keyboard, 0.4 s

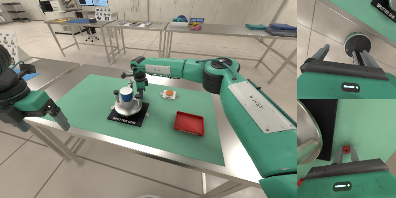R -48 485 563, 1 100 -1, -16 1 99, 24. L -307 296 199, 0 100 0, 100 0 3, 110. Camera 502, 0 68 74, 100 0 0

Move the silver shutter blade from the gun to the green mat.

R> r3 z10
